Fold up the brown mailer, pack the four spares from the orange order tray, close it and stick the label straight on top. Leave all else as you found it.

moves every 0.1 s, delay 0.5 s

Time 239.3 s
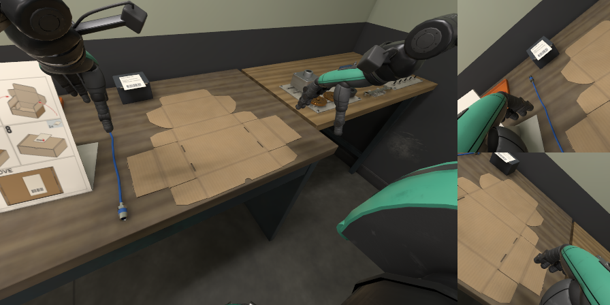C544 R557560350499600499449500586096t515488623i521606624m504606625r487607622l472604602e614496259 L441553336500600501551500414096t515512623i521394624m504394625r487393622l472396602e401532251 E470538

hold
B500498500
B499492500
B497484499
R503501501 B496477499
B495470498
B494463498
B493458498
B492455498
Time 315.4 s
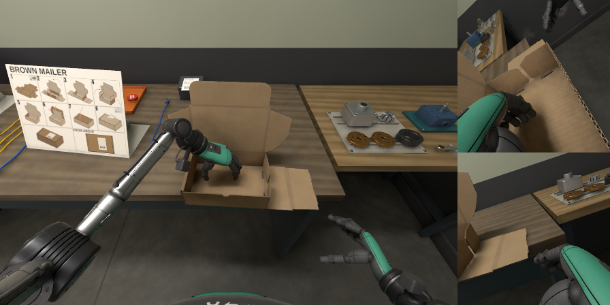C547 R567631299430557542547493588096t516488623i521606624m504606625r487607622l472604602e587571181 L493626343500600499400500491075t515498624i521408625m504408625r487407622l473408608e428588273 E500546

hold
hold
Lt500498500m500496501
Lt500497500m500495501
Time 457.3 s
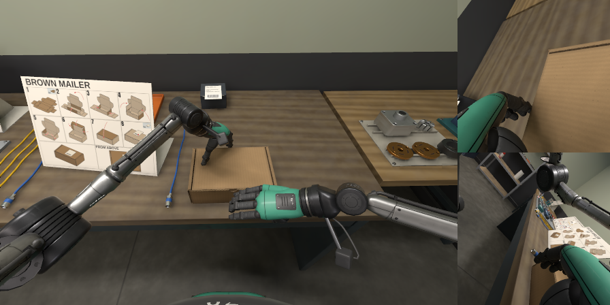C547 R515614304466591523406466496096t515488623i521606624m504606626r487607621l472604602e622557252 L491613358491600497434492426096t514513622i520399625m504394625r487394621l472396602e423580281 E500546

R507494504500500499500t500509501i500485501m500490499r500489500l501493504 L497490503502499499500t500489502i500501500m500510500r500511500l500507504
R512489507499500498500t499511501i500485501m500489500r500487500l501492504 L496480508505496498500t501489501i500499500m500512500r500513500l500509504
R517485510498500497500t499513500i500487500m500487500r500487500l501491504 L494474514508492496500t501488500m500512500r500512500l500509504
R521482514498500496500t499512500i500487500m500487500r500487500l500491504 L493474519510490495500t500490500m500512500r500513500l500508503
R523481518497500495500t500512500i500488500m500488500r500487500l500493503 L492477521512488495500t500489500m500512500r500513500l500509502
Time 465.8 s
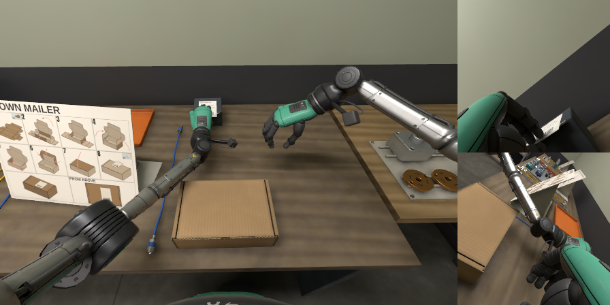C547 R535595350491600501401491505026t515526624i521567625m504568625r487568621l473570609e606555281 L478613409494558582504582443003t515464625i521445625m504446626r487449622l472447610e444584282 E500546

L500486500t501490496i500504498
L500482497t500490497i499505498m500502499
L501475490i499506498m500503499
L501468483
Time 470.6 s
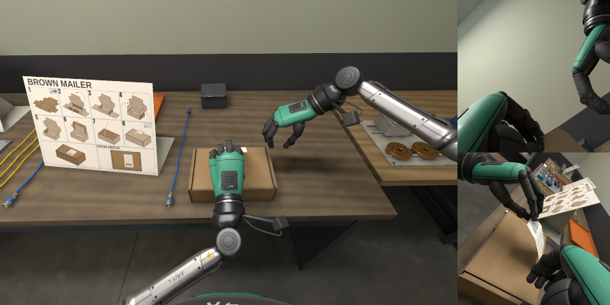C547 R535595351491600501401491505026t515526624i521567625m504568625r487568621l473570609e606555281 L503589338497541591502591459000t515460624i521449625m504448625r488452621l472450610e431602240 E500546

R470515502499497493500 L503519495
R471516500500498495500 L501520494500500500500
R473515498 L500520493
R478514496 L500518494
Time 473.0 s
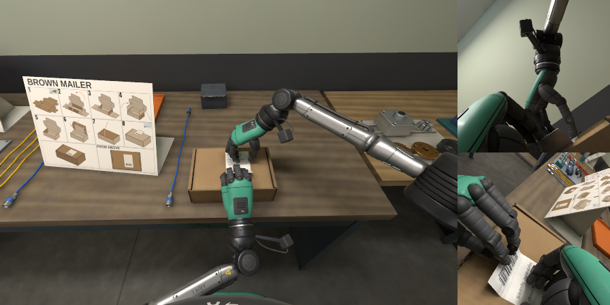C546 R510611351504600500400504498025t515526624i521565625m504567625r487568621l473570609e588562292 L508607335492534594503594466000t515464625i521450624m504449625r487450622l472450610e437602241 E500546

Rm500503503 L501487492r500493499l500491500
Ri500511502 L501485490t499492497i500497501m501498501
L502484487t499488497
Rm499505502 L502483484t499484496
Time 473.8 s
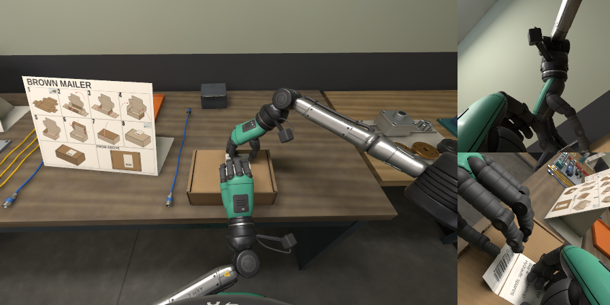C547 R510611350504600500400504498027t515526624i521570626m504566625r487568621l473570609e588562292 L507600333491534593503594466033t515484625i521436625m504436625r487435621l472433610e436602240 E500546

L467496490
Ri500501500m500505501 L463499495
Ri499500500 L466500498t500501500
L474501500
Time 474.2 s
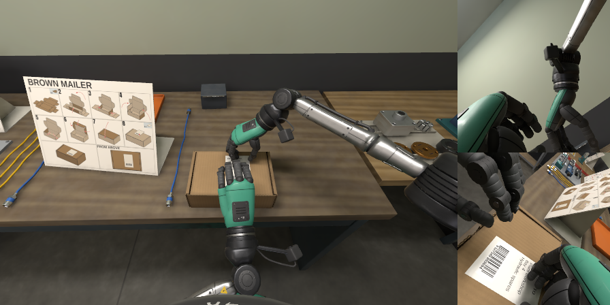C546 R510611351503600500400503498028t515526624i521572626m504567626r487568621l473570609e588562293 L506594324492534594503594466018t515469623i521436625m504436626r487435621l472433610e433602236 E500546

Ri499499500 L486500501
hold
Ri500498500
L501501502
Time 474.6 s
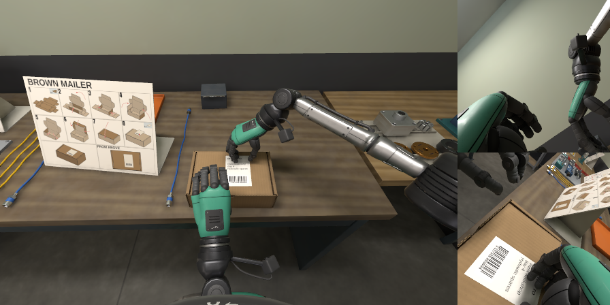C546 R510611351503600500400503498028t515526624i521571626m504567626r487568621l473570609e588562292 L493592319492535593503594466019t515470624i521436625m504436626r487435621l472433610e421599230 E500546

Ri499497500
hold
Ri499496500 L501501502
Rm500504501 L501501503
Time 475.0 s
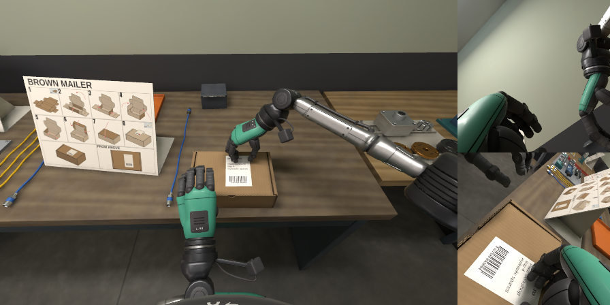C546 R510611351503600500400503498028t515526624i521571626m504568625r487568621l473570609e588562292 L487592319492534594503594466020t515471624i521436625m504436626r487435621l472433610e414596229 E500546

Ri500496500
Ri500495499 L500501502
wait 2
R505498500i499495499e503494501 L490501507497502500500t500505500i500494500m500494500r500494500l500494500
R505488497i499494499e507491501 L478502512494504500500t500511500i500488500m500489500r500489500l500489500
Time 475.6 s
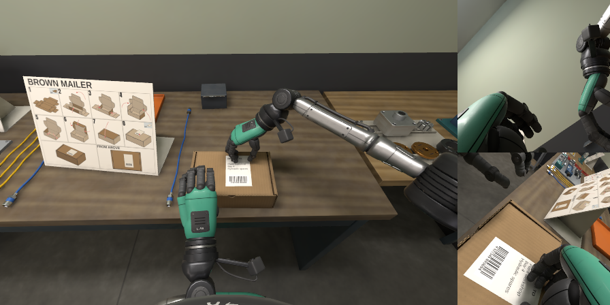C546 R510611351503600500400503498028t515526624i521570626m504568625r487568621l473570609e588562292 L488592319492534594503594466020t515471624i521436625m504436626r487435621l472433610e415596229 E500546

R501486487500501499500i500499500m500500501e513493496 L467502516491506500500t500516500i500484500m500484500r500487501l500486500
R498491473500502499500i500502500m500497499 L459503518488507501500t500518500i500482500m500482500r500485501l500483499
R499496463500502499500i501503501 L452502520487509501500t500518500i500482500m500482500r500483500l500484498
R499500461500503500500m500497499 L451502521486509501500t500514500i500486500m500486500r500484499l500487497e447446511
R500507471 L454502520487508501500
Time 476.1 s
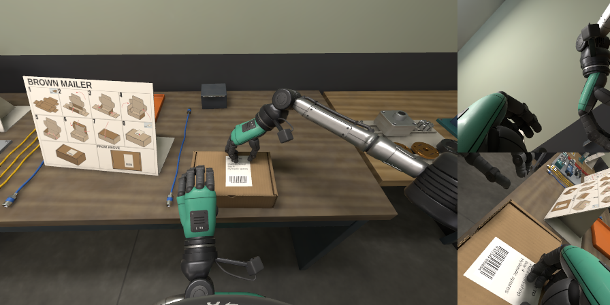C546 R511611350504600500400504498027t515526624i521567625m504570626r487568621l473570609e588561292 L486593320493536593503593464022t515472624i521435625m504435626r487434621l472432610e413596228 E500546

R500512484 L460501519488507500500r500495500
R500514494 L468501515490506500500
R500513498 L476500511493504500500
R500508500 L487500506497502501500
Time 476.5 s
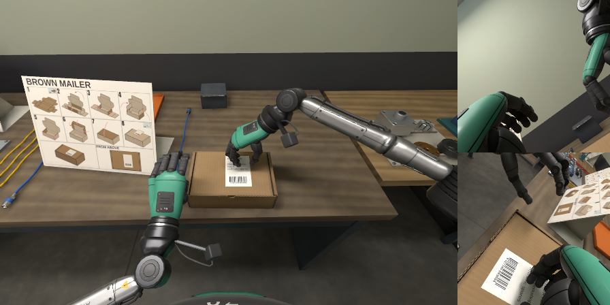C547 R511607340506600500400506501026t515526624i521566625m504569626r487568621l473570609e595559288 L470595327502550586497586450062t515492624i521414626m504414626r487416622l472412609e394582229 E500546

hold
Ri500502500
Rm500502501
Ri499503500
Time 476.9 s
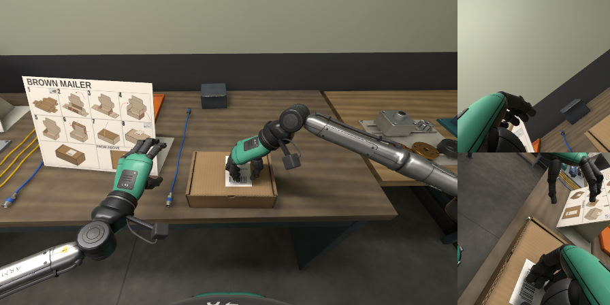C547 R511611332505600500400505503026t515526624i521567626m504568625r487568621l473570609e599561284 L453596334512565575490576436079t515500624i521406626m504406626r487405622l473407608e379560234 E500546

hold
Rm500503501 L500500499
Ri500503501
hold
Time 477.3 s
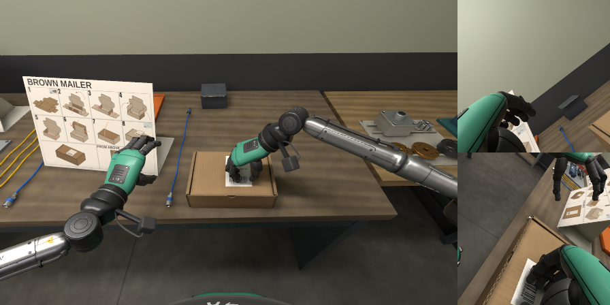C547 R511612332504600500400504503025t515526624i521566625m504566625r487568621l473570609e599562284 L450596335513567573489574434079t515500624i521406626m504406626r487405622l473407608e377555235 E500546

Rm501503502
Ri500503501
hold
R501502500t500494500i500510501m500510502r500506500l500506500
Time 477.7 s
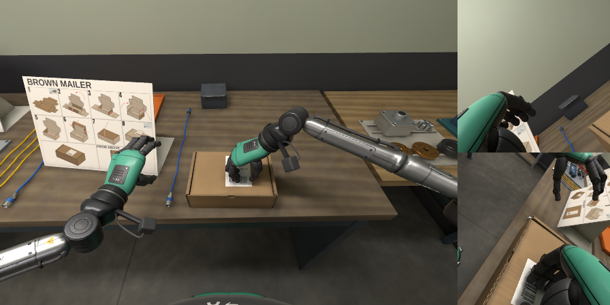C547 R511612332504600500400504503025t515526624i521567625m504567624r487568621l473570609e599562284 L450596335512567573489574434079t515500624i521406626m504406626r487405622l473407608e377555235 E500546

R501496500t500488500i500518501m500518501r500512500l500510500
R501487500t500484500i500525499m500524500r500516500l500516500
R502477500t500482500i500520499m500525499r500516500l500516499
R510473501500501501500t500483500i500512499m500514499r500516500l500514498
R523475502500503504500i500504500m500505500l500508498 L500500499
R535478502501504506500m500498500l500504498
R542481503501504507500l500502499
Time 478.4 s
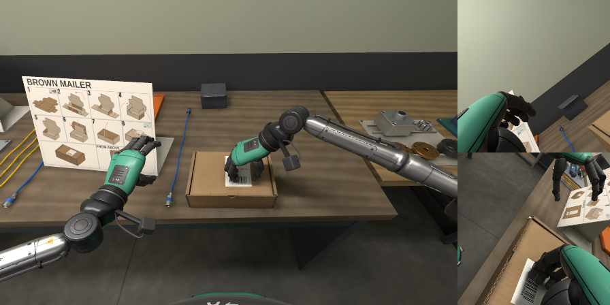C547 R511610332505600499400505503045t515519625i521579626m504579626r487576621l473578609e599561284 L450596335512567573489574434079t515500624i521406626m504406626r487405622l473407608e377555234 E500546

R545481503500504507500
R545481503500505507500
R542482503501505507500e523483473
R539483503501504506500e518483477
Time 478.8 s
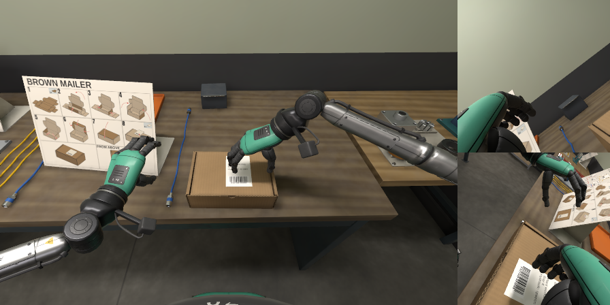C547 R517600332501600500400501505080t515500625i521595625m504596625r487594622l472594607e604558282 L450596335512567573489574434079t515500624i521406626m504406626r487405622l473407608e377555234 E500546

R534485503500503505500
R527489502500503504500
R517494501500502503500
R507497501
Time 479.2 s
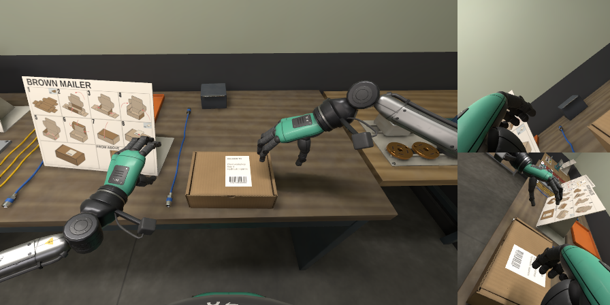C547 R535592334491600502401491512080t515499624i521595625m504594625r487594621l473593608e615553270 L450596335512567573489574434079t515500624i521406626m504406626r487405622l473407608e377555234 E500546

hold
hold
R500500500
hold
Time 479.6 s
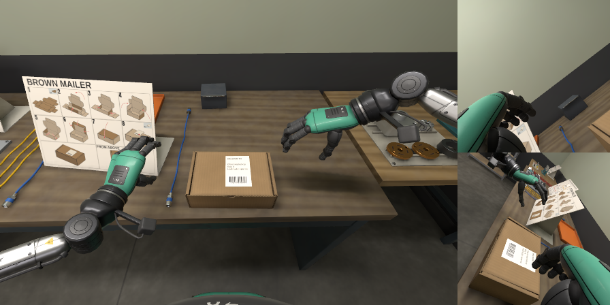C547 R548586335484599503403483517080t515499624i521595625m504594625r487594621l473593608e622547262 L450596335512567573489574434079t515500624i521406626m504406626r487405622l473407608e377555234 E500546

hold
R501500499
hold
R500500499
hold
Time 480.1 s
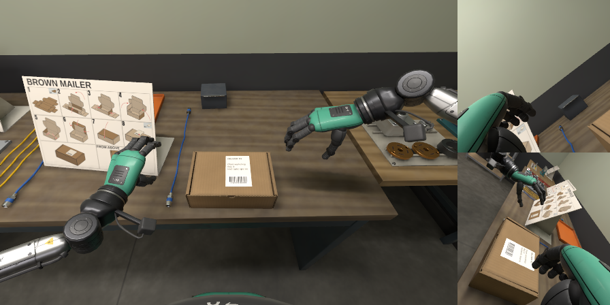C547 R549586335483599503403483517080t515499624i521595625m504594625r487595621l473593608e622547261 L450596335512567573489574434079t515500624i521406626m504406626r487405622l473407608e377555234 E500546

hold
hold
hold
hold
hold
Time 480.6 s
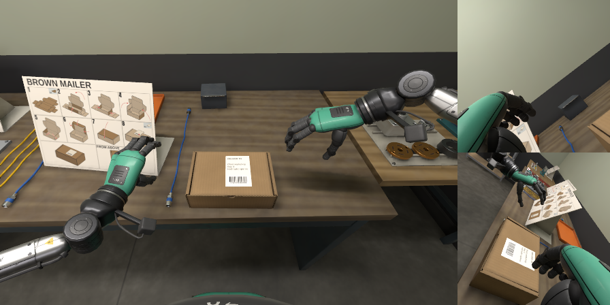C547 R549586335483599503403483517080t515499624i521595625m504594625r487595621l473593608e622546260 L450596335512567573489574434079t515500624i521406626m504406626r487405622l473407608e377555234 E500546

hold
hold
hold
hold
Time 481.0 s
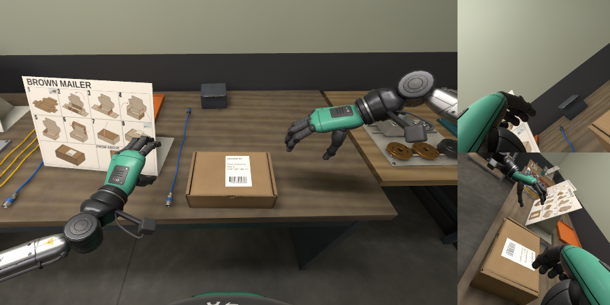C547 R549586335483599503403483517080t515499624i521595625m504594625r487595621l473593608e622546260 L450596335512567573489574434079t515500624i521406626m504406626r487405622l473407608e377555234 E500546

hold
hold
hold
hold
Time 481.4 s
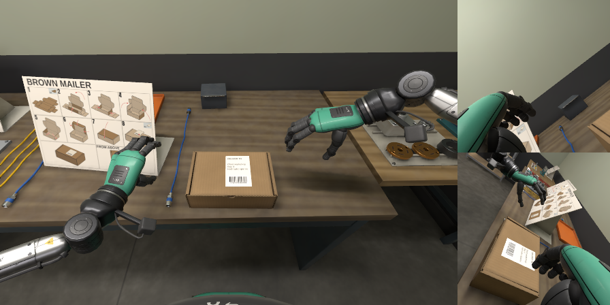C547 R549586335483599503403483517080t515499624i521595625m504594625r487595621l473593608e622546260 L450596335512567573489574434079t515500624i521406626m504406626r487405622l473407608e377555234 E500546

done
